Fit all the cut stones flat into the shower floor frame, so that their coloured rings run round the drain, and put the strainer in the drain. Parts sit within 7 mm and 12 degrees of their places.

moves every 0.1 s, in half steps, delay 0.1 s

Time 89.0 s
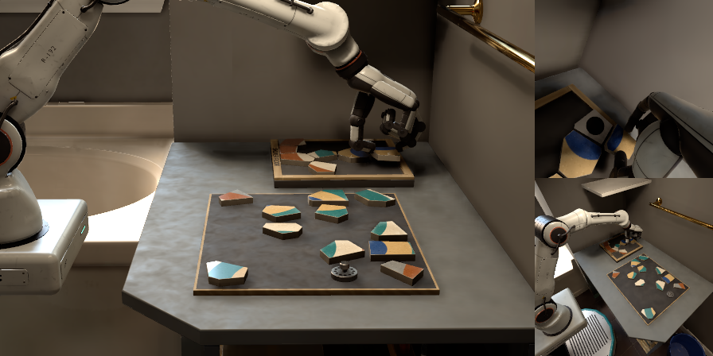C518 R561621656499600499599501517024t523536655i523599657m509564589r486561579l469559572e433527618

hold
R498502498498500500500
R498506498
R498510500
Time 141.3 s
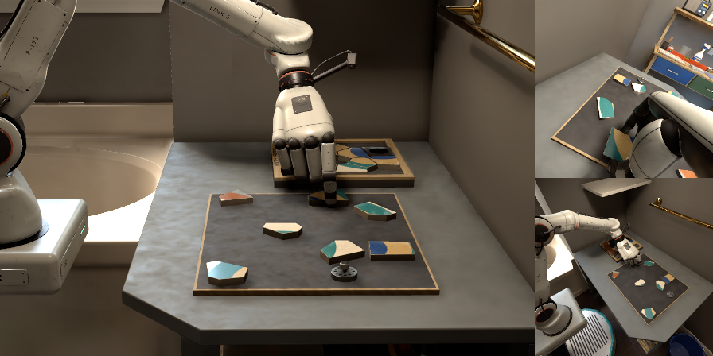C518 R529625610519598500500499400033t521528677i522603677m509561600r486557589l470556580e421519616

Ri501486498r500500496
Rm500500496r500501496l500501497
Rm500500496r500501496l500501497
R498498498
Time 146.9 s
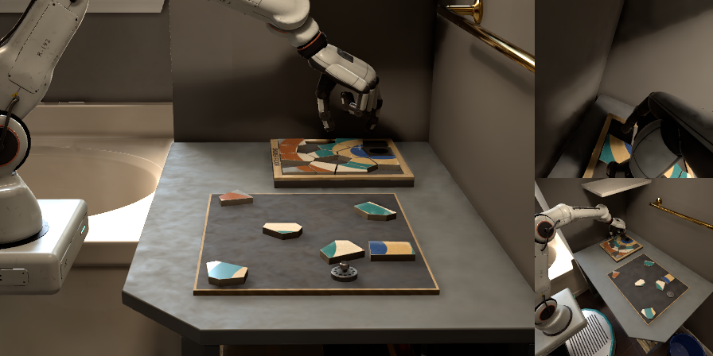C518 R546614690502598519600500491040t521524677i521609678m509562602r486558590l469556580e424523627

Rr500500503l501500502
Rt500496501i500506501l501500502
Rt500484502i500519502l500499502
Rt500471501i500529500
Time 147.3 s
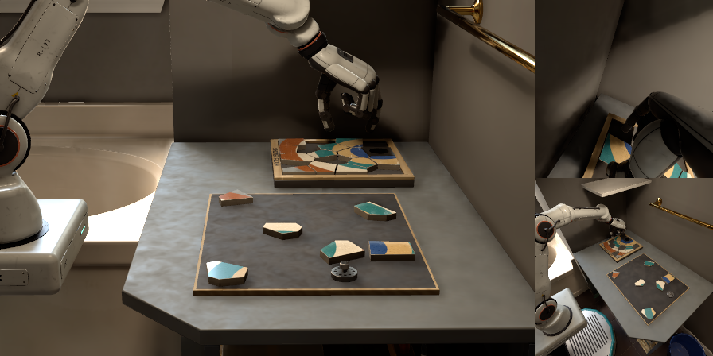C518 R546614690501598519600500491051t521518678i521617680m509562605r486558593l470556583e424523627

Rt500469498i500527498r500499501l500500502
Rt500477496i501520496
hold
hold
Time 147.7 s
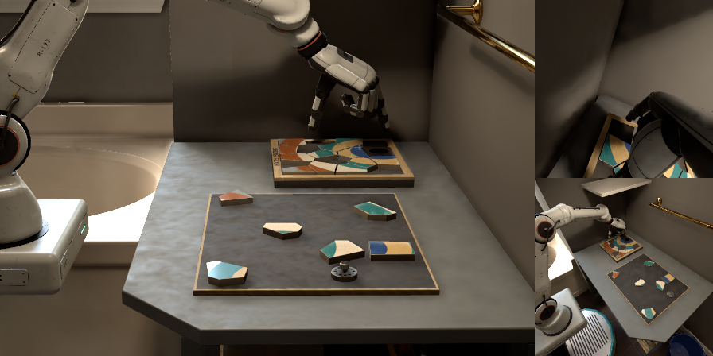C518 R546614690501598519600500491098t521486675i522647677m509562605r486557594l469556584e424523627

Ri500501500
hold
hold
R491498482500506500500t500511502i500496501
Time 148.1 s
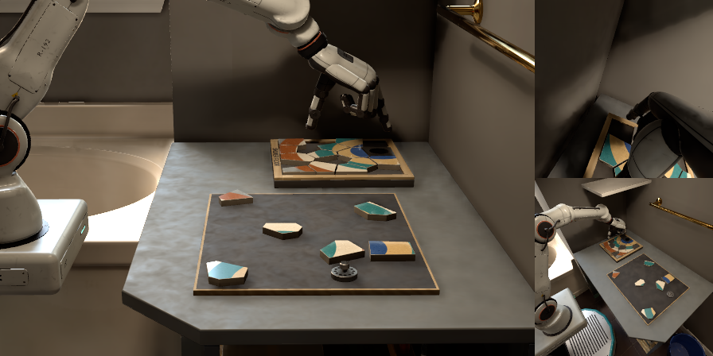C518 R546614690501598519600500491099t521484675i522647677m509562605r486557594l469556585e424523627

R484498461500512500500t500517502i499492501
R474496433500522500500t500517501i499488501
R464496409500532500500t500512500i500493499
R455496389498538500500t500511500i500495498
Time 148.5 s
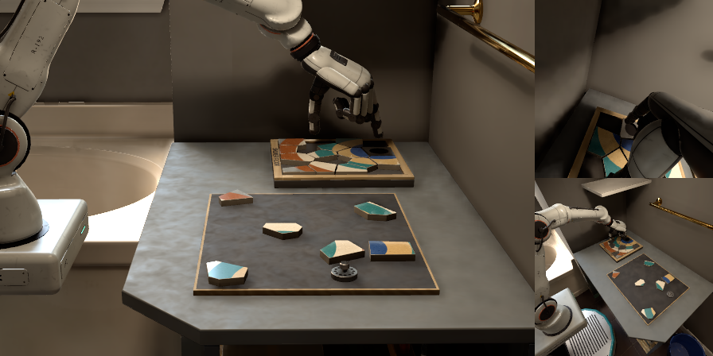C518 R541614676505598519597500475072t522504677i521632679m509562605r486557594l469556585e417518622

R453498381496542501500t500513500i500494499
R452498375495544503500t500513500i500489500
R453500377495542505500t500510498i500488500
R452498375493544505500t500508494i500488500
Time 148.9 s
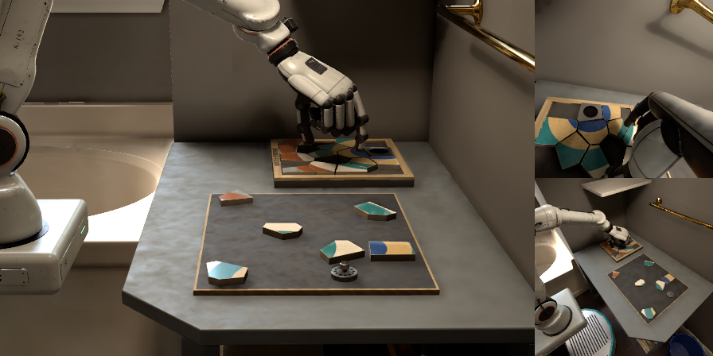C518 R531614650510598515584500446052t522519676i521621678m509562605r486557594l469556585e406513615

R451498377493544507500t500509487i500488494
R452498375493544507500t500508485i500488487
R454500375493544507500t500503492i501490484
R454500375492544509500t501502493i501497491
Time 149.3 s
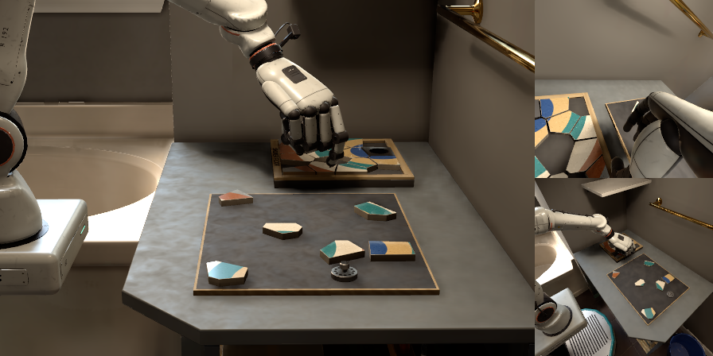C518 R521614623510599509563501422033t522529661i522605665m509562605r486557594l469556585e399510609

R454498375492544509500t501502496i500501500
R454500375494546509500i501499496
R455498377494544509500
R454500375494544509500
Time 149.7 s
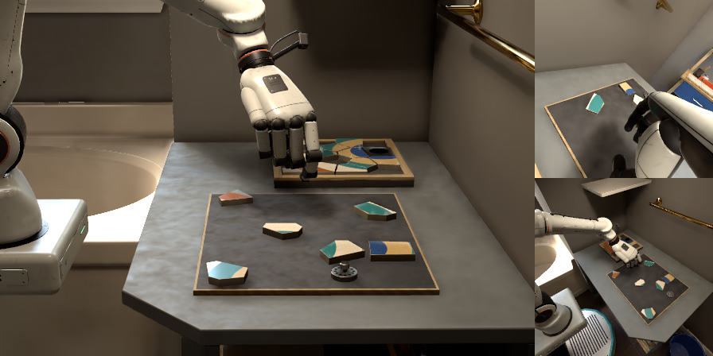C518 R511614596507600504534501406030t523531657i523602659m509562605r486557594l469556585e396509606

R454500375495544507500t501499500
R454500373497546508500t500499499
R456500375497544508500
R454500375497544508500
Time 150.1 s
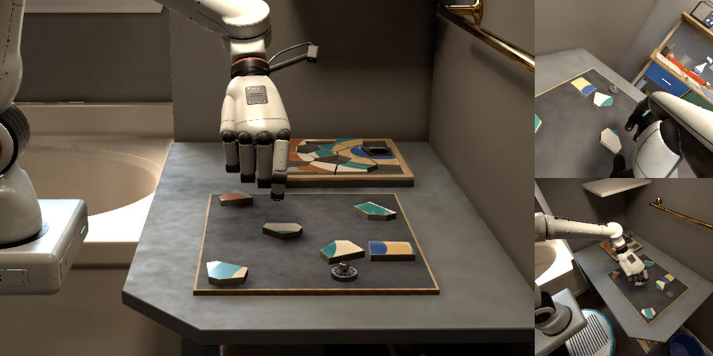C518 R501614569504600502502502400031t523530656i523602658m509562605r486557594l469556585e397510603

R454500375497544508500
R456498375497544506500t500500501
R456502375497544506500
R459510390497538504500
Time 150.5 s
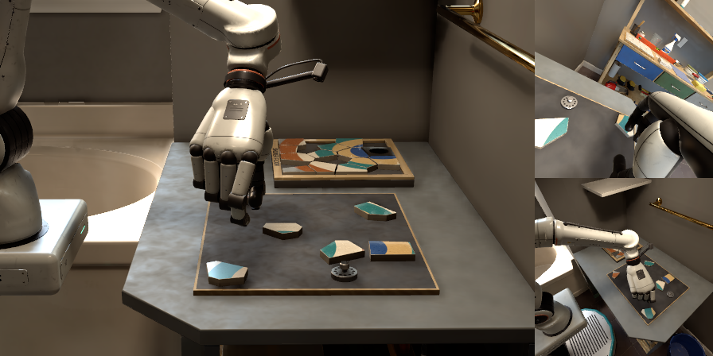C518 R491614543501600501469501405031t523530657i523602658m509562605r486557594l469556585e402511598

R468522412497530504500
R478534438498522502500
R486540461498514502500
R493526483
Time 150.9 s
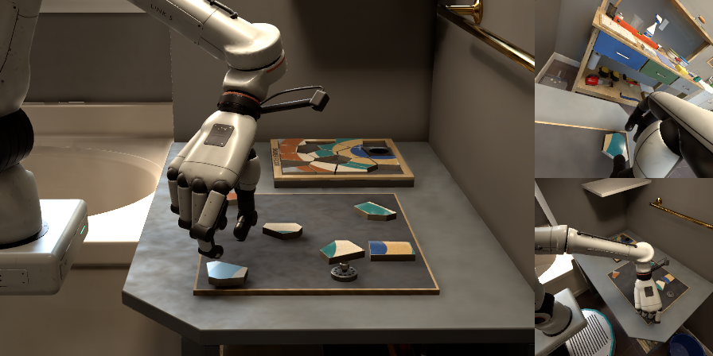C518 R486621528500600502453501412031t523530657i523602658m509562605r486557594l469556585e409513592

R497508495
R500498502498500500500
hold
R500502500
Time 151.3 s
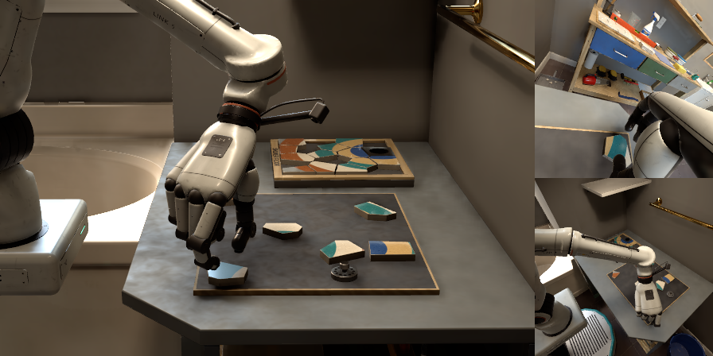C518 R486622528499600501453500412031t523530657i523602658m509562605r486557594l469556585e409514592

R498510500
R498518502498502500500
R498522502
R498522502
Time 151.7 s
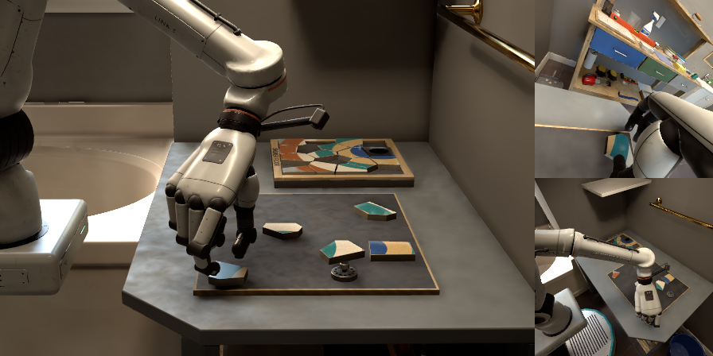C518 R486625528499600500452499412031t523530657i523602658m509562605r486557594l469556585e411514592

R498516500
R498508500
hold
hold
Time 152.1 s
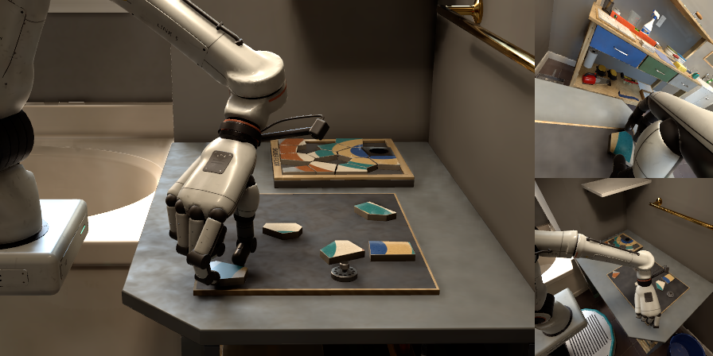C518 R486628528499600500452499412031t523530657i523602658m509562605r486557594l469556585e412515591

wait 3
R500500502
R499500504
hold
hold
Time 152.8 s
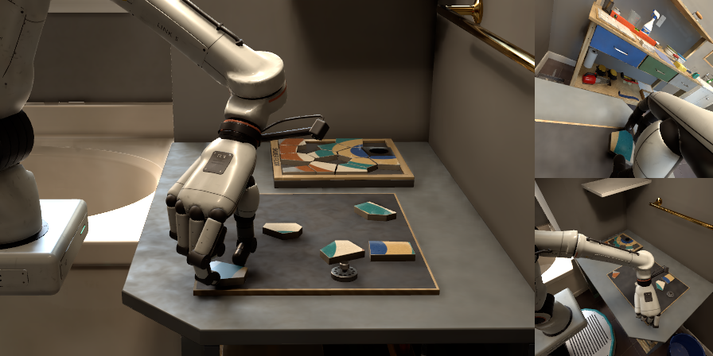C518 R486628528499600500452499412031t523530657i523603658m509562605r486557594l469556585e412515591

R498498500
Rt501503497i500497498
Rt501505497i500495498
hold
Rt499498501i500499499
Rt500502501i501496499m500500499r500500498l501500499
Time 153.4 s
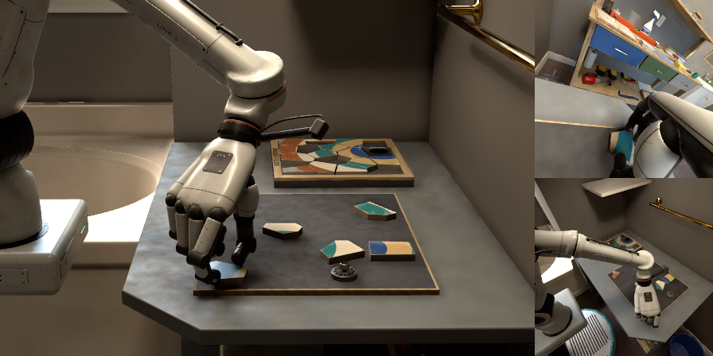C518 R486628528499600500452499412027t523533655i523600656m509562605r486557594l469556585e412515591

Rm500500497r500500497l501500497
Rt500503499m500500496r500501496
Rt500504498l500500497
Ri500496499m500500497r500501497l500501498
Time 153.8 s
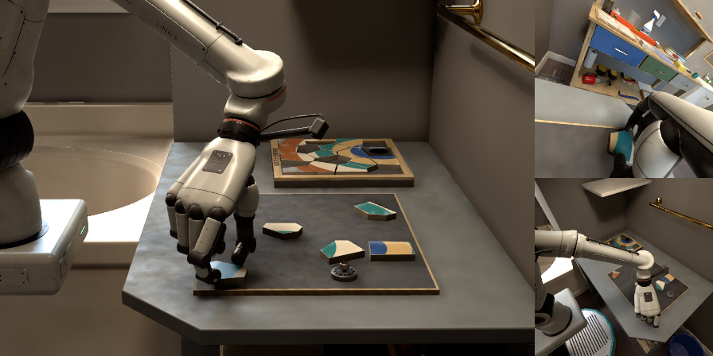C518 R486628528499600500452499412027t523533655i524599656m509562601r486558590l470556581e412515591

Rt501505498i501495498m500500497r499501497l500501498
Rt501507497i501493498m500500497l500501498
hold
Rt501509497i501492498m500500498r500500498l501500498
hold
Rt501510497i501490497m500500497r500501497l501500498
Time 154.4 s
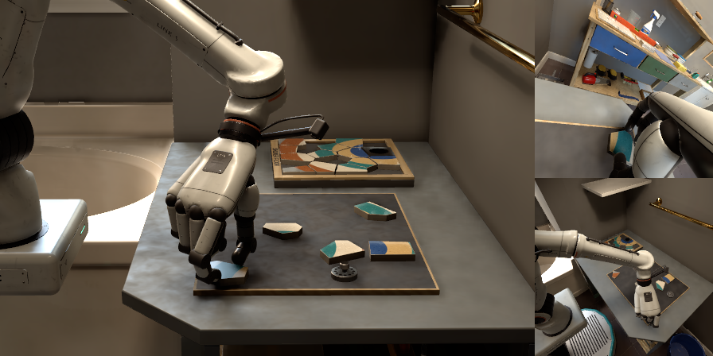C518 R486628528499600500452499412027t524533655i524599656m509562596r486558586l470557578e412515591

hold
Rt501511497i502489497m500500498r500501498l500501498
hold
R498496500t501513496i502488496m500501498r500501498
R500486500
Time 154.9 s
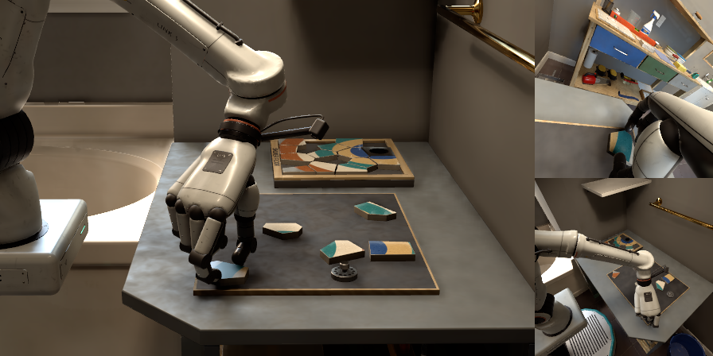C518 R486628528499600500452499412027t524532655i524599657m509562594r486559583l469558576e412515591

R500472502t501514496i502487496m500501498r500501498l500500498
R505458517500496500500
R511452534500492500500t501515495i502486495m500500498r499501498l500501498
R522460562500488500500
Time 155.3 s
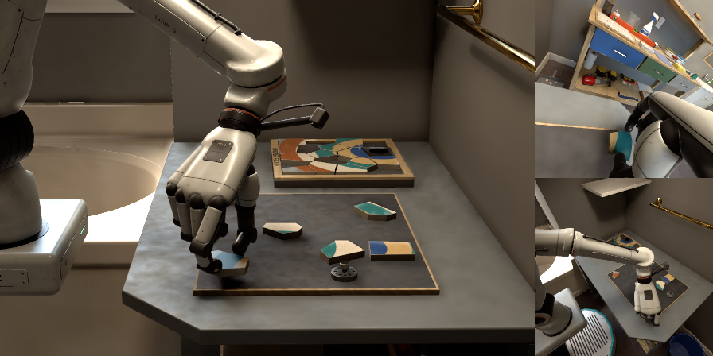C518 R487621530499600500454499411027t524533655i524599657m509564592r486560581l469558574e408513594

R533476586500482500500
R541490606500478502500
R544496617502476500500t501515495i502485494m500501499r500501499l501500499
R545500621502474500500
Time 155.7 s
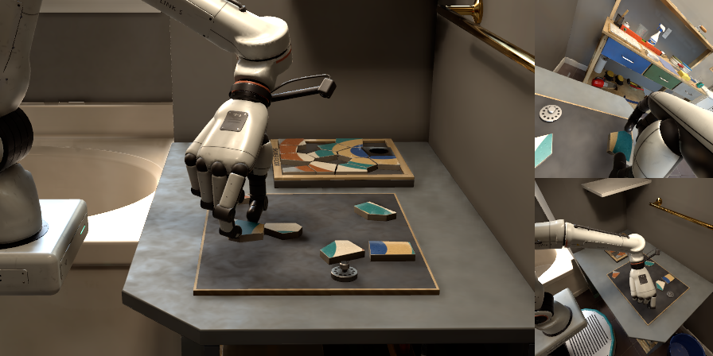C518 R494617549499600498466498406027t524533655i524599657m509563590r485561580l468559573e407512599

R543500621502474500500
R545500621504474501500
R545500619504474499500
R545500619504474499500
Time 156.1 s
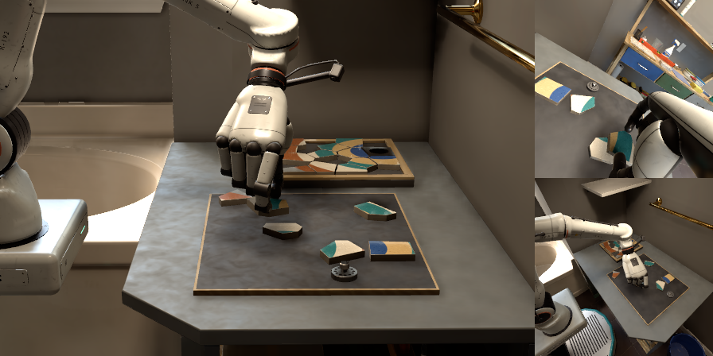C518 R504617575499600498485498401028t524533655i524599657m509564590r486561580l469559572e410513605

R543500621504474499500
R543500619502474498500
R545498621502472498500
R546498617504474499500
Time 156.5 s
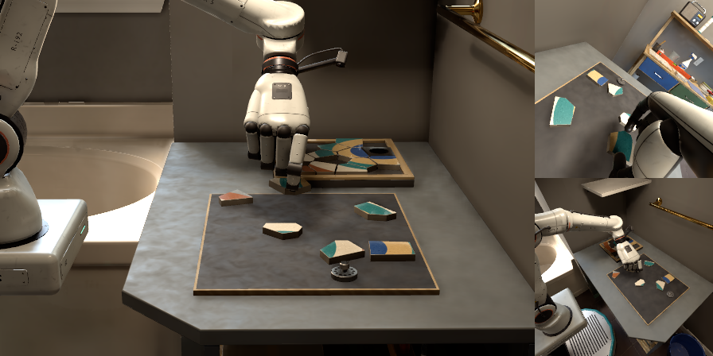C518 R514617601499600498504498400028t524533655i524599657m509564590r486561580l469559572e415516613

R545498619504474499500
R546500617504474499500
R546500617502474498500
R546498617502474498500
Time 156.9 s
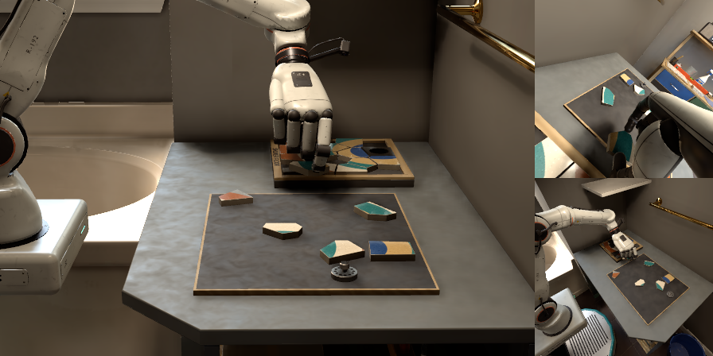C518 R524617627499600498523498403028t524533655i524599657m509564590r486561580l469559572e423521622

R544498617504474499500
R538502603504476499500
R533508582502480498500
R523514556503486496500
